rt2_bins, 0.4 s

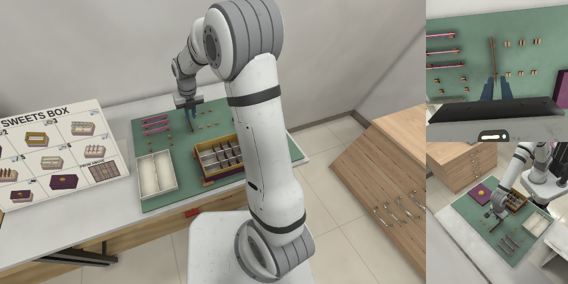R 555 224 90, 0 0 -100, 31 -95 0, 15. Camera -2 148 651, 59 -2 -80, -3 -100 0

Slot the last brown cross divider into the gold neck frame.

0 143 136 124 128 128 128 220
